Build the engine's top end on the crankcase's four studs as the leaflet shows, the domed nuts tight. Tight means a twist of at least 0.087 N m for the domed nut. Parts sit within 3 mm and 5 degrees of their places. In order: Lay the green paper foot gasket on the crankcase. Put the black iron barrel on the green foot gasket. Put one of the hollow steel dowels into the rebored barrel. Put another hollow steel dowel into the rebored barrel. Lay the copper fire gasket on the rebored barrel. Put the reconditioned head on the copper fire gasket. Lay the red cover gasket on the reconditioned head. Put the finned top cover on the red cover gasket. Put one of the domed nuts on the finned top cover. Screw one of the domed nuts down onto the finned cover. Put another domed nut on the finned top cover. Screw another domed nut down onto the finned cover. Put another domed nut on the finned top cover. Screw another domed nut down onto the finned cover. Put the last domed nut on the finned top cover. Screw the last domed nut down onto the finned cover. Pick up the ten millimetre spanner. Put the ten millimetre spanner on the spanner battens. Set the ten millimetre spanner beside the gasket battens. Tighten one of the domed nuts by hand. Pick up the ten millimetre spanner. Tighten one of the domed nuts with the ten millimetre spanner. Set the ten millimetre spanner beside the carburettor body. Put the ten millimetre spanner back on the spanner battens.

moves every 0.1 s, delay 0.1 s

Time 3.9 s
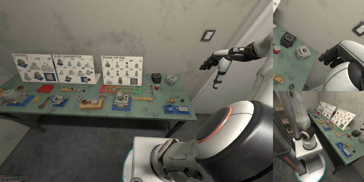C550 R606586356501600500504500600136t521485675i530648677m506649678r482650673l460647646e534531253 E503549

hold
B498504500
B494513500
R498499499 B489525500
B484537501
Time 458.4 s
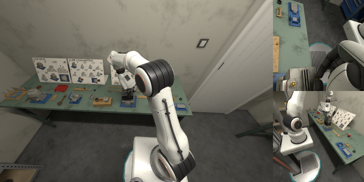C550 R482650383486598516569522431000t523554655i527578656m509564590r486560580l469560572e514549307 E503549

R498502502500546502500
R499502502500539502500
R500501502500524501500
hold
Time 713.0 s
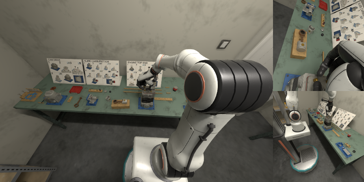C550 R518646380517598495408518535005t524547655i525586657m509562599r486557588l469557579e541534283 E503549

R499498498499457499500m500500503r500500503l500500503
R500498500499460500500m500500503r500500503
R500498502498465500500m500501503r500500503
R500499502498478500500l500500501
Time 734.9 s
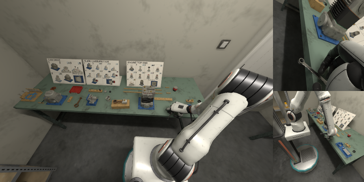C550 R587708353499600509417494556011t524544655i525590657m509562605r486557593l470555585e585554300 E503549

R498486501t500499500
R499481501t500503499
R499483500
hold
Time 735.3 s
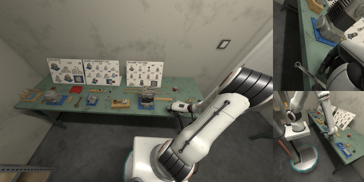C550 R587703353499600510417494556014t524541655i525590657m509562605r486557593l470555585e582551298 E503549

hold
R500500500t500501500
hold
R502497495498503502500
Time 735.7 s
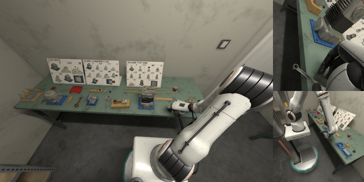C550 R587701353499600509417494556012t524543655i525590657m509562605r486557593l470555585e581550297 E503549

R505493487494508505500
R509487479491514508500
R511484473487519512500
R510484473486519512500
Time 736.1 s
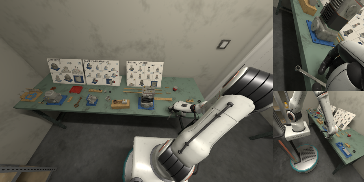C550 R589698348493600502425493566011t524544655i525590657m509562605r486557593l470555585e582548294 E503549

R508487478489516510500
R505491486492510507500
R502496493
hold
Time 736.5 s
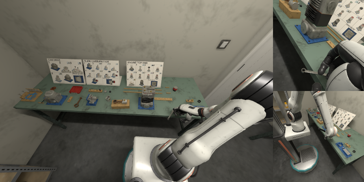C550 R592692338477597491444494582011t524544655i525590657m509562605r486557593l470555585e584547288 E503549

hold
hold
hold
hold
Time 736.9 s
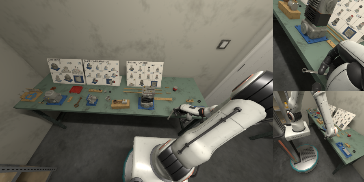C550 R592692338476597489444495582011t524544655i525590657m509562605r486557593l470555585e584547288 E503549

Rt500496505i500504506m500500506
Rt500480517i497524519m499502527
Rt500459522i503544522m497531559
Rt499450515i506546513m499576564
Rt499461504i506531502m498574543
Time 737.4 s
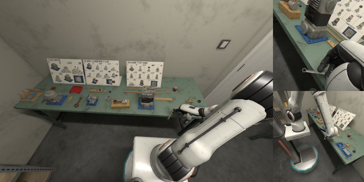C550 R592692338476597489444495582044t524524672i523615676m508565635r486557593l470555585e584547288 E503549

Rt498480498i507511499m503550513
Rt498493498i505506498m503524500
hold
hold
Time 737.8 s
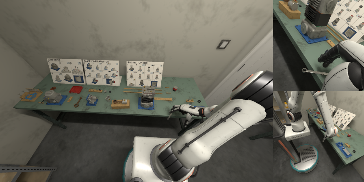C550 R592692338476597489444495582136t522486676i532644678m508641678r486557593l470555585e584547288 E503549

hold
hold
R501499496497505503500t500507501i500503499m500497500
R502499491493511506500t500512501i500497499m500492500
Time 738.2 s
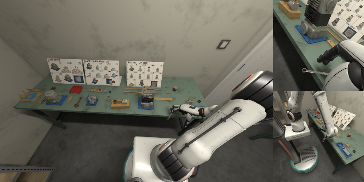C550 R592692337476596489444496583136t521485675i533642679m509649678r486557593l470555585e584547288 E503549

R503498486489516510500t500516501i500493499m500487500
R503498483486519513500t500513500m500487500
R504498482484521514500t500513500i501492499m500487500
R504498483483522514500t500513500i501489500m500488500
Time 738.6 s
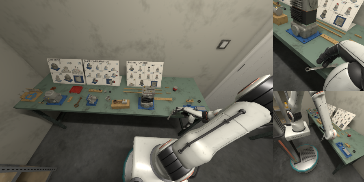C550 R592691331457588481467504594111t522503677i533635678m509634678r486557593l470555585e587548286 E503549

R502499487483523515500t500515500i500488500m500488500
R500501490484522515500t500513500i500488500m500488500
R498502494484521514500t500510500i500488500m500488500
R498503496483521514500t500509500i500488500m500488500
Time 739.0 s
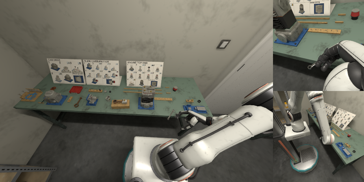C550 R592690326431570480497524597079t522519677i534620678m509619678r486557593l470555585e593551283 E503549

R498505497483521515500t500508500i500488500m500488500
R498507497483521515500t500508500i500488500m500488500
R499508498483521515500t500508500i500488500m500488500
R500508499483521514500t500509500i500488500m500488500
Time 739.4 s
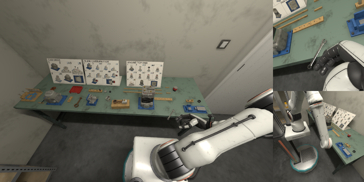C550 R590692325412547491518551584054t522529677i534605678m509604678r486557593l470555585e598556282 E503549

R500508500484520514500t500509500i500488500m500488500
R498508502485519513500t500510500i500494500m500495500
R497509504485518513500t500508500i500494500m500495500
R496510505485517513500t500503500
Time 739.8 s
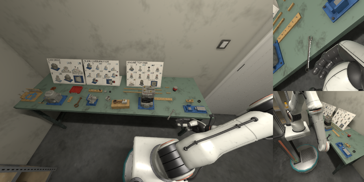C550 R590694327404527510527574562031t522540677i534593678m509592678r486557593l470555585e604561281 E503549

R496511507485518513500i500499500m500499500
R494513509483519514500t500504499i499497499m500497499r500500499l500501499
R492515510483520515500t500502500i500499500m500499500r500500501l500501500
R492516510483520516500t500503500i500497500r501500500l500500499
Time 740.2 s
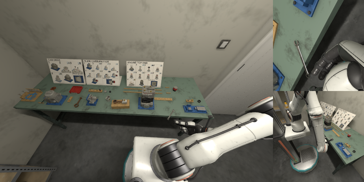C550 R588699331406511533522591534025t522543676i533589678m509589677r486557593l470556584e608566282 E503549

R494516509483519516500t500505498i500497499m500497499r500500497l501500497
R495515508484517514500t500499500i500501500m500501500r500500501l501500500
R495513507487514511500i500502500m500501500r500500501
R496509504491510508500m500502501r500500502
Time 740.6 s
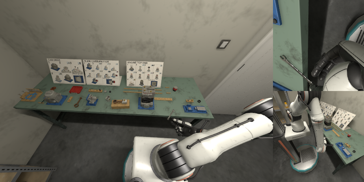C550 R586705336417500556505600507021t522546676i533588678m509588677r486557593l470556583e611572285 E503549

R498504502495505504500
hold
R499500500
hold
hold
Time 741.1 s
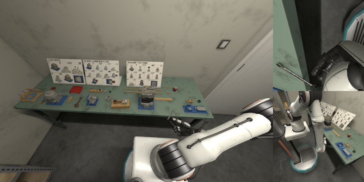C550 R586707338421500562500600500025t522544676i534589678m509589678r486557594l470556584e612574286 E503549

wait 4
R494499504498500498500
R489499507497500496500
R488499507497500496500
R490499506497500496500
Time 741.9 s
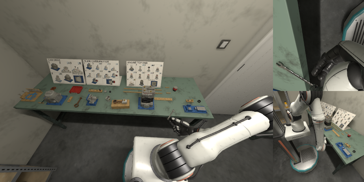C550 R583707339421503561503600498025t522544676i534589678m509589678r486557594l470556584e610571288 E503549

R491499505
R492500505
R494500505
R495500504
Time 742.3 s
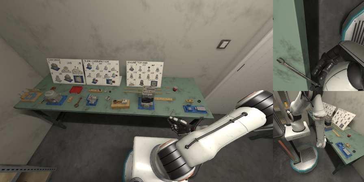C550 R580708342421508561506600496025t522544676i534589678m509589678r486557594l470556584e607569290 E503549

hold
R498500500
hold
hold
R500499500t500505500i500496500m500495500
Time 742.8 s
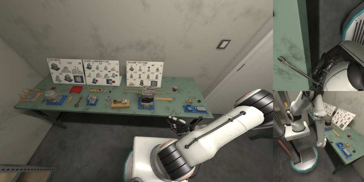C550 R578708343421508561506600496025t522544676i534589678m509589678r486557594l470556584e606569292 E503549

R500498500
Ri500495500m500495500
Rt500504500i500495500m500495500
Rt499504500i500495500m500495500
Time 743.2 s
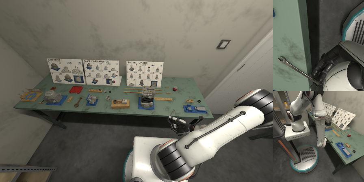C550 R579707343421508561506600495015t522548676i534585678m509584678r486557594l470556584e606568292 E503549

Ri500495500m500495500
Rt500504500i500495500m500495500
Rt500504500i500495500m500495500
Rt500504500i500495500m500494500
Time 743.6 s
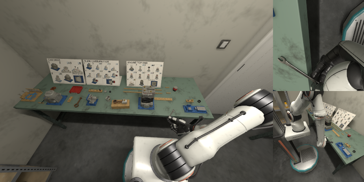C550 R579707343421508561506600495004t521553677i534579678m509578678r486557594l470556584e606568291 E503549

Rt500504498i499498499m500497498
Rt502515494i498494497m499493495r500500497l500500498
Rt503527489i497490495m498488493r500500496l500500496
Rt503529489i497488495m498486493r500500496l501500496
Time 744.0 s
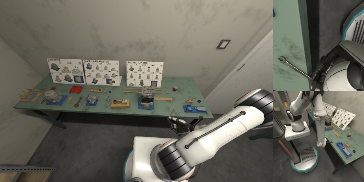C550 R579707343421508561506600495000t522555676i533575677m509576677r486557592l470556583e606568291 E503549

Rt503527489m499486493r500500496l501501496
R499499500i498488495r500500496l501501496
R499495500r500500496
R499490499r500501496l500501497
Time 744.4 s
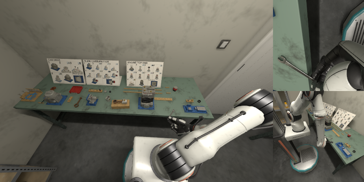C550 R578707343421508561506600496000t522557675i533575677m509576678r486557587l470557578e606568292 E503549

R499486499t502526490r500501496l500501497
R499485500
R500489501r499501496l500501497
hold
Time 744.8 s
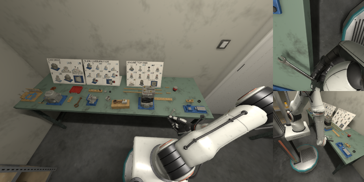C550 R578702343421508561507600495000t522557676i533575677m509576678r486558583l470558575e603564290 E503549

hold
Rt501526489r500502499l500501499
R499498499
R499488499
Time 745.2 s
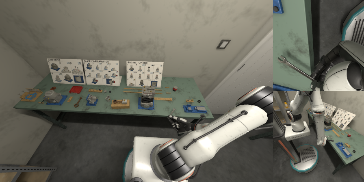C550 R578701343421508561506600495000t522557676i533575677m509576678r486559580l469559573e602563290 E503549

R500475500r499502499
R500461500
R500451500
R499447500
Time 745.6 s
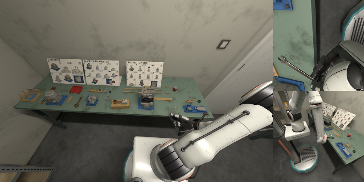C550 R578689343422508562507600495000t522557676i533575677m509576678r485561579l469560572e595555286 E503549

R499444500
R500444500
R500445500
R498445501502495501500
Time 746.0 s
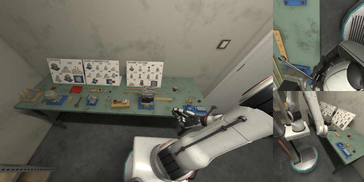C550 R579665343422510562508600494000t522557676i533575677m509576678r485561579l469560572e576540277 E503549

R495445501502490502500
R489446503501481502500
R484448504501473501500
R479453505501465501500
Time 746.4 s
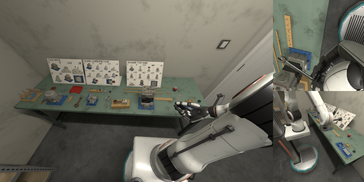C550 R574641342412510546509599495000t522557676i533575677m509576678r485561579l469560572e561533270 E503549

R476459505501460502500t500525489
R474465507501458502500
R472471508502457502500
R472477508502458502500
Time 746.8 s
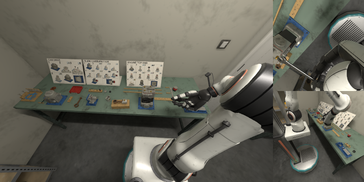C550 R563625341401511492511599500000t522557675i533575677m509576678r485561579l469560572e559534276 E503549

R472481508501459502500
R471484508500458502500
R470488508500458502500
R469492508501459502500
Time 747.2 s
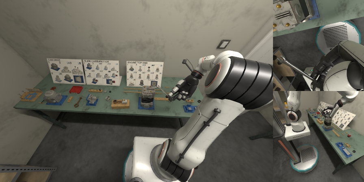C550 R552617341424512436510599506000t522557675i533575677m509576678r485561579l469560572e558537289 E503549

R469496508501460502500
R469499508500459501500
R469501508500459501500
R469503508500460501500
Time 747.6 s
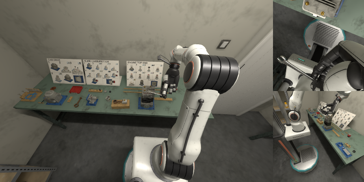C550 R542615342475512404504599511000t522557675i533575677m509576678r485561579l469560572e549541301 E503549

R469504507500460501500
R469505507500461501500
R470505507500461501500
R472506508501461501500t499525489m499485492
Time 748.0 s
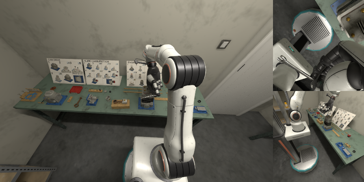C550 R532618346535512407497599512000t522557675i533575677m509576678r485561579l469560572e535545307 E503549

R472506508501461501500
R473506508501461501500
R473507509500461501500
R475508510500461501500
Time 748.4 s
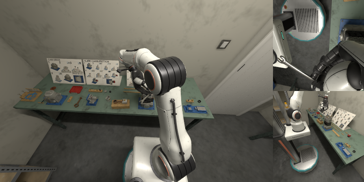C550 R522620353582512443490599508000t522557675i533575677m510576678r485561579l469560572e521545304 E503549

R475508511501460502500
R476508511501460502500
R477509512500461502500
R478510514500461502500
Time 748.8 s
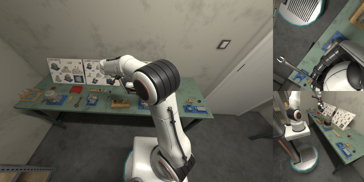C550 R511624361599512500488599501000t522557675i533575677m510576678r485561579l469560572e513543295 E503549

R478511515500460503500
R478512516499460503500
R479513517499460503500t499525490i498489496
R480515519499459502500
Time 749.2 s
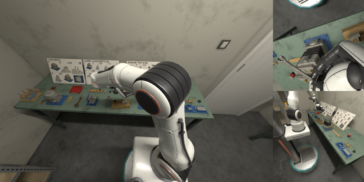C550 R499629372582513555489599493000t522557675i533575677m510576678r485561579l469560572e514538284 E503549

R482518520499460502500
R482521521498461502500
R484523520498464502500
R489522513498474502500
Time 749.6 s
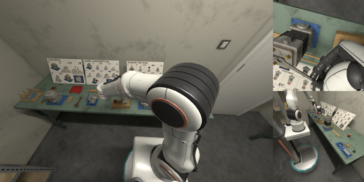C550 R487638383538514591495599487000t522556675i534575677m510576677r485561579l469560572e521534277 E503549

R495519505498485502500
R499512501498493502500
hold
hold
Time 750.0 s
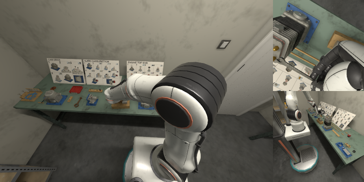C550 R483644386519516597497599485000t522556675i534575677m510576677r485561579l469560572e523534276 E503549

hold
R502499500500500500500
hold
R503501499500501501500
R506504498500502502500
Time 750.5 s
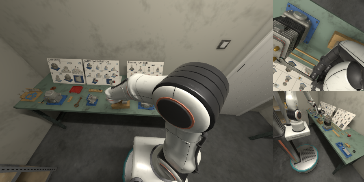C550 R483644386519516597496599484000t522556675i534575677m510576677r485561579l469560572e524534276 E503549

R507505497501503502500
R505505497
R503505498500501501500
R502504499
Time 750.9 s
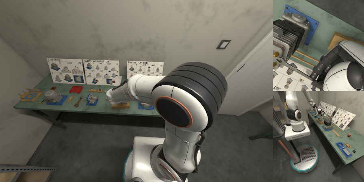C550 R486647385521516596493599485000t522556675i534575677m510576677r485561579l469560572e524534277 E503549

R502504499
R502504499
hold
hold
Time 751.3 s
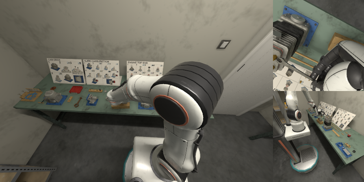C550 R486649385522516596493599485000t522556675i534575677m510576677r485561579l469560572e523534278 E503549

R501499499
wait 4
R502499500
hold
R502499499
hold
hold
R503499501501499501500
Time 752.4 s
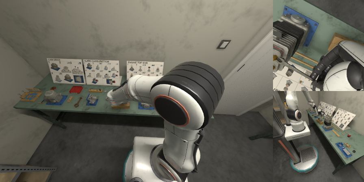C550 R486649385521516596493599485000t522556675i534575677m510576677r485561579l469560572e523534277 E503549

R504499502501498501500
R503500501
R503502499i497491496
hold
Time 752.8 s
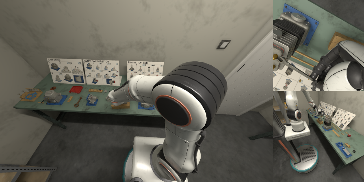C550 R486649386520515597492599486000t521556675i534574677m510576678r485561579l469560572e524534277 E503549

hold
R502500499
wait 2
R502501499
R502502499m498484491
hold
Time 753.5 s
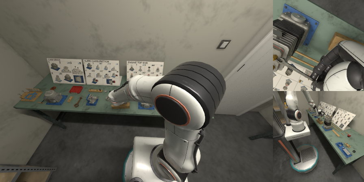C550 R487649386520515597492599486000t521556675i533574677m510576678r485561579l469560572e523534277 E503549

hold
hold
R502498499
R502496499
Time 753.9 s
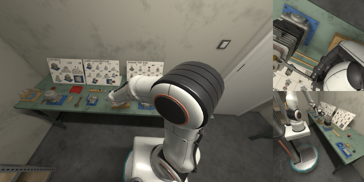C550 R487650386519515597492599486000t521556675i533574677m511577678r485561579l469560572e523534278 E503549

R503495499
R503496499500501500500
hold
hold
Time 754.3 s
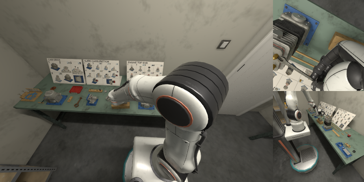C550 R487648386520515597492599486000t521556675i533574677m511576677r485561579l469560572e524534277 E503549

hold
R503497499
R503496500
R504497501
R504499501
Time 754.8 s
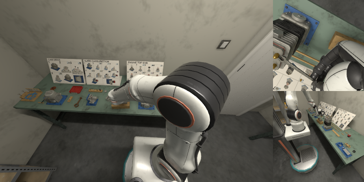C550 R487647386520515597492599486000t521556675i533575677m511576677r485561579l469560572e524534276 E503549

hold
R504500500t501526490i498491497m496483491
hold
R503500499
